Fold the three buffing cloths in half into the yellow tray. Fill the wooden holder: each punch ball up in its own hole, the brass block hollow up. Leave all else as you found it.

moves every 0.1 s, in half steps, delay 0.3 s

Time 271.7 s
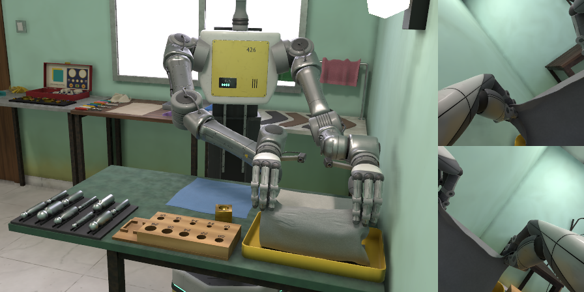C516 R532600475487579440484439423000t517543635i526555636m506551635r489551632e477567586 L581600460487579440517561577000t517456636i525446636m506448635r489449632e593583597

Rt502519493 Lt503478492
R497502504t502519493 L499502504t503478492
R499508506t502519493 L501510506t503478492
R503520508502500500500t502519493e514502504 L503520510t503478492
R504530513t502519493e517506506 L504530513502500500500t503478492
R506538517504500499500t502519493 L508538517504500499500t503478492
R507542523t502519493 L509542521504500499500t503478492
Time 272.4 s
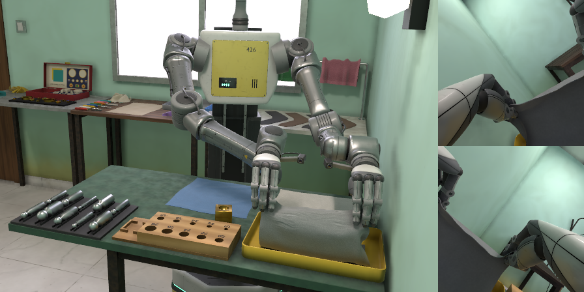C516 R532601475487579440484439423000t517543635i526555636m506551635r489551632e478568586 L581601460487579440517561577000t517456636i525446636m506448635r489449632e593583597

R508542527504500499500t502519493 L510542528504500499500t503478492
R510540530506500499500t502519493 L510540530504500499500t503478492
R510538530506500499500t502519493 L512538532506500499500t503478492
R510538532506500499500t502519493 L512536532506500499500t503478492
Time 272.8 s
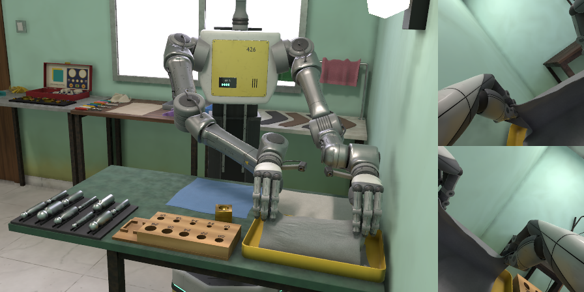C516 R534609478488580442484440421000t517543635i526555636m506551635r489551632e479570588 L583609463488580442517559579000t517456636i525446636m506448635r489449632e594586600

R510536532506500499500t502519493 L510534532506500499500t503478492
R508530531506500499500t502519493 L508530529506500499500t503478492
R504522527t502519493 L505520525504500499500t503478492
R503514521504500499500t502519493 L503514519504500499500t503479492
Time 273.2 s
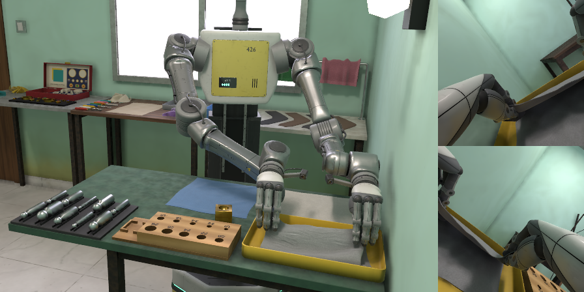C516 R537618484489583445483444419000t517543635i526555636m506551635r489551632e481575590 L586618469488583445517556581000t517456636i525446636m506448635r489449632e596591605

R500506512t502519493 L500506512t503479492
Rt502519493 Lt503478492
Rt502519493 L499498504t503478492
Rt502519493 Lt503479492
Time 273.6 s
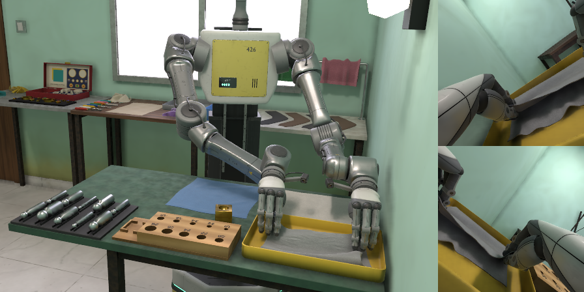C516 R538623489489584448483446417000t517543635i526555636m506551635r489551632e480578592 L587623474489585448517553583000t517456636i525446636m506448635r489449632e598595608

Rt502519493 Lt503479492
Rt502519493 Lt503478492
Rt502519493 Lt503478492
Rt502519493 Lt503479492
R497496504t501515494i497491496m500498498r500503500 Lt502483493i498509496m500502498r500497500
R499494506t500502497i499503499m501509500r500512501 L499494506t500497497i500497500m501492500r499488501
R499494508t498488499i499514500m500515500r500516500 L499492506t498512499i500484500m500488499r500483500
R499494506t497484500i500517500m500520501r500518500 L499492506t498515499i500480501m500481501r500482501
R499492506t497484501i499517500m500517501r500512499 L499492504t497517499i500480499m500484500r500490499
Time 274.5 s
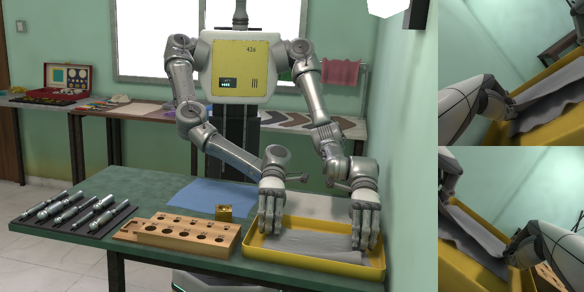C516 R538623489489585448483447417000t517543635i526555636m506551635r489552632e480578592 L587624475489585448517553583000t517456636i525446636m506448635r489449632e598595609

R499492504i499508500m500510501r500508499 L499492506t499509500i500490499r500493499
R499492506t500498500m500503500e503492494 L497492506t500503500i500497499m500496500r500496499
R499492506 L497492506i500501500
R499490508 L499490508t500499500
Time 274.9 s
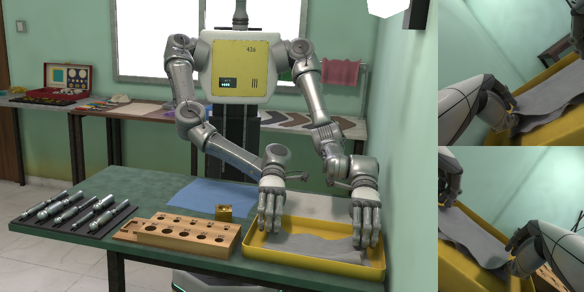C516 R539623490489585448483447417020t515532634i526569636m506568635r489569632e480578592 L588623475489585448517553583019t516468634i525432636m506433635r489431632e598595609

R500490512502500500500 L503488510502500498500
R502486516504500499500 L504484515504500499500
R503480519506500499500 L503480521504500499500
R503476523506500499500 L503476525506500499500
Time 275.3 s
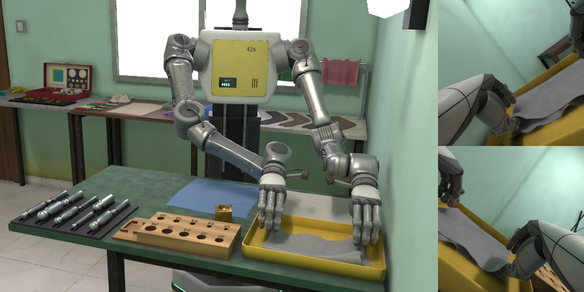C516 R539621491489585448483447417030t515528634i525574636m506574635r489575631e479577592 L588622476489585448517553583031t515473634i525426635m506426635r489426631e599596610

R506472529508500499500 L504472529508500499500
R505466533510500497500 L505464533510500497500
R505460537512500498500 L507460537512500498500
R506456541514500498500 L507456539517502496500
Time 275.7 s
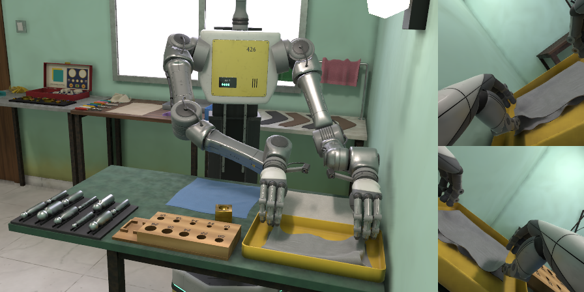C516 R540618494490587451483450415030t515528634i525574636m506574635r489575631e476577591 L589618480490587451518550585031t515473634i525426636m506426635r489425631e601597612

R510454544519500497500e497486490 L508452544519502497500
R510454544519500497500e499484490 L508452544519500497500e517490494
R508456544516500498500e503486490 L508456544517500496500
R505468533512500500500 L503466533512500498500
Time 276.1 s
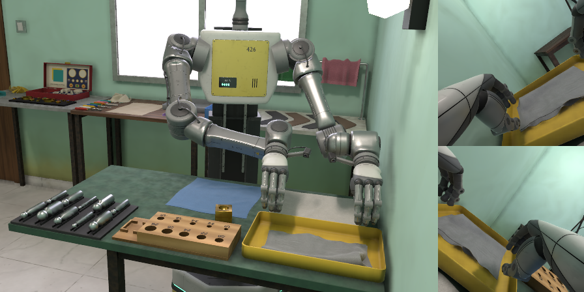C516 R541611502492591459482458411030t515528634i525574636m506574635r489575631e473577591 L591611487491591459519542589030t515473634i525426636m506426635r489425631e605598614

L502482516
hold
R500498502
hold
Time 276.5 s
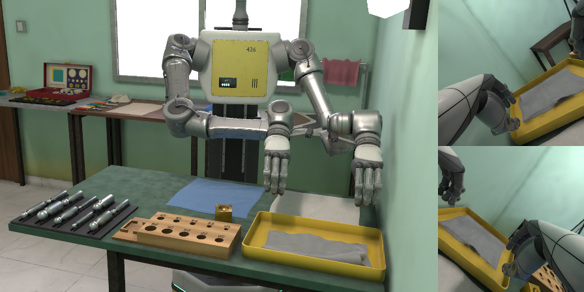C516 R543603510493595469481468407030t515528634i525574636m506574635r489575631e472575589 L593603495494595469519532593030t515473634i525426636m506426635r489425631e609597615

R501496510502500498500t499497500i500503500m500503500r500503500 L501496510t499504500i500496500m500496500r500496500
R501498520502498498500t499493500i500507500m500507500r500506500 L503496523502500498500t499507500i500493500m500493500r500493500
R505498537504494499500t499491500i500509500m500509500r500508500 L505498537506500499500t499508500i500491500m500492500r500492500
R509498552508490499500i500506500 L509498552508500497500i500494500
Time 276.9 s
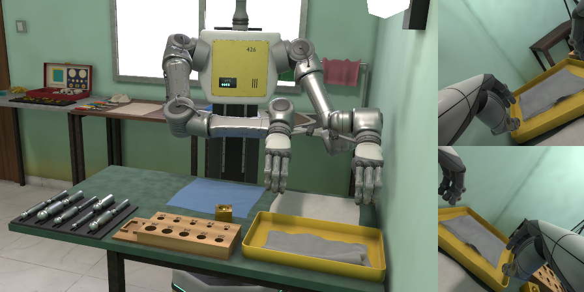C516 R544603511493595470481469407030t515528634i525574636m506574635r489575631e473574589 L593603496494595470519531593030t515473634i525426636m506426635r489425631e609597614

R515500567510488499500 L513500568510500497500
R519502579512488498500e493518509 L515500581512502498500
R520504588514490498500e498518512 L516502587514502498500
R520504588514492498500e506520515 L518504589514500498500
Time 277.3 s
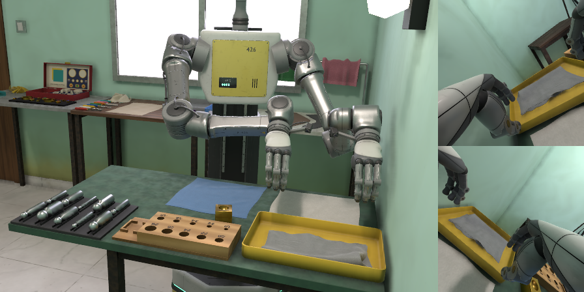C516 R545603517495596473484472405046t514520634i525582636m506582635r489582631e471577590 L594603502495596473519528594046t514480634i525418636m506418635r489417631e611599618

R522508588514496500500e516524518 L518508587514500498500
R520514590512498500500e521528521 L520512588514500498500
R520518588512500500500e523530525 L520518588512500498500
R520526586512500500500e522530527 L520526588512500498500
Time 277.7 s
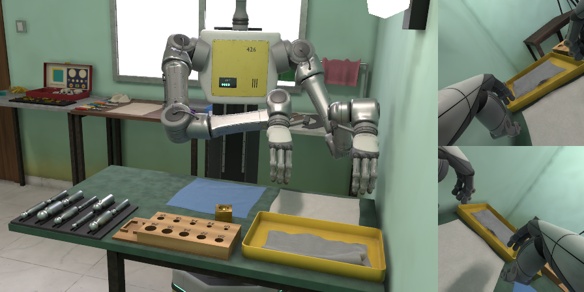C516 R550604534499598481491481402048t513519634i525583636m506583635r489583631e470581593 L598604519496598481520520596048t513481634i525417636m506417635r489417631e617603627

R521534582512500500500 L519534581512502498500
R518540573510500499500 L518540573510502497500
R514546559508500501500 L514546559510500499500
R510546542506500501500 L510548542508500499500
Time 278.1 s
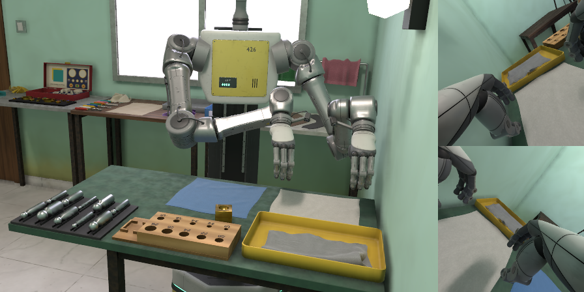C516 R554608552499599489492489401048t513519634i525583636m506583635r489583631e474588598 L602608537498599488520512597048t513481634i525417636m506417635r489417631e622608640

R506542527 L504540527
R502530516504500499500 L503530519
R501518510 L501518510502500500500
R499506506
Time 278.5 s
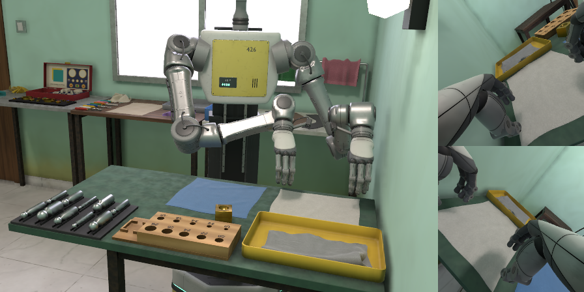C516 R558617564499600494492494401048t513519634i525583636m506583635r489583631e476594604 L606617550499600494521506598048t513481634i525417636m506417635r489417631e624611651

hold
hold
R500502500e501494494 L497500504
R502506500 L497506504
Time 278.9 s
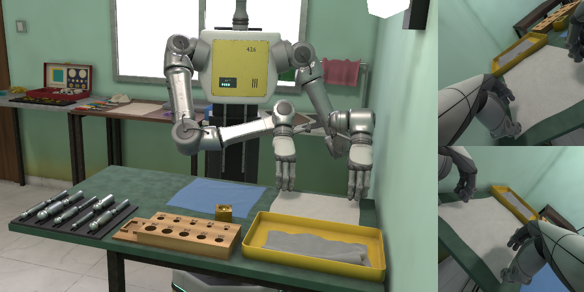C516 R558621567500600496492496400048t513519634i525583636m506583635r489583631e476596607 L607622552499600496521504598048t513481634i525417636m506417635r489417631e624612655

R502512498 L495512503
R502514498 L495516503502500498500
R502516500 L495516503
R502516502 L498514502
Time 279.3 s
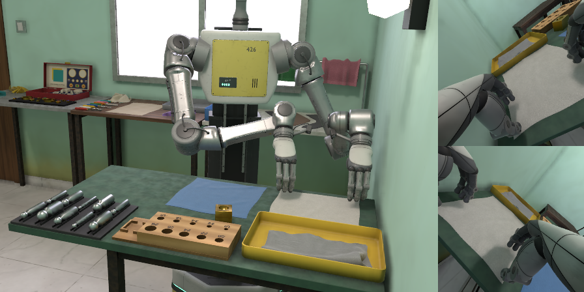C516 R559623566500600496492496400048t513519634i525583636m506583635r489583631e476596606 L607623552499600496521504598048t513481634i525417636m506417635r489417631e624613655

R500514502 L498512502
R498510502 L498508502
R498504502
hold
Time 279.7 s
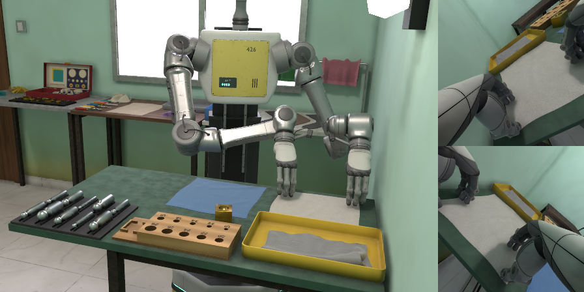C516 R560626566500600496492496400048t513519634i525583636m506583635r489583631e476597607 L606626552499600497521503598048t513481634i525417636m506417635r489417631e623613656

Lt500501500
hold
Rt500502500i500498500m500498500r500499500 Lt500497500i500502500m500502500r500502500
Rt501506500i500495500m500495500r500495500 Lt501495500i500506500m500505500r500505500
Ri500495500m500495500
Rt501505500i500494500m500495500r500496500 Li500506500m500505500r500505500
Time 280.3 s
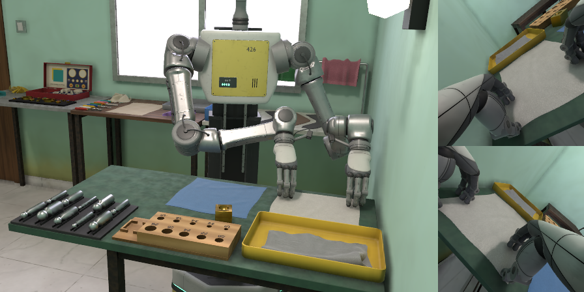C516 R560627566500600496492496400048t513519634i525583636m506583635r489583631e476597607 L606627552500600497521503598048t513481634i525417636m506417635r489417631e623613656

R498502500498502502500t501505500i500494500m500495500r500496500 Lt501495500i500506500m500505500r500505500
Rt501505500i500494500m500495500r500496500 Li500506500m500505500r500505500
R498502500496500499500t500501500i500494500m500495500r500496500 L498502502498500502500t501495500i500506500m500505500r500505500
Ri500494500m500495500r500496500 Lt501494500i500506500m500505500r500505500
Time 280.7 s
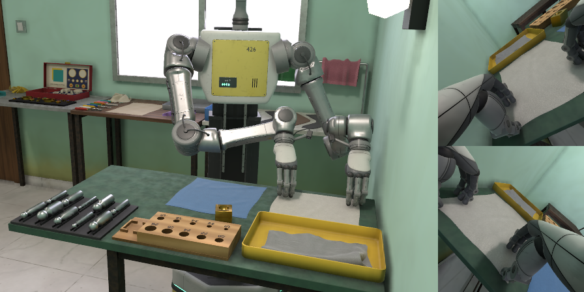C516 R560627566500600496492496400041t514520634i525576636m506577635r489578631e476597607 L606627552500600497521503598040t514480634i525424636m506423635r489423631e623613656

Ri500494500m500495500r500496500 Lt500498500i500506500m500505500r500505500
R498504500496500501500i500494500m500495500r500496500 L496502499498500500500i500506500m500505500r500505500
Ri500494500m500495500r500496500 Li500506500m500505500r500505500
Ri500494500m500495500r500496500 L498502500496500501500i500506500m500505500r500505500
